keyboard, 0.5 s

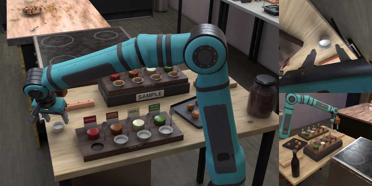R -318 726 1067, 8 91 40, -98 1 19, 64. Camera 1587, 0 50 87, 100 0 0

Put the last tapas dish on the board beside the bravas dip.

> a1 f9
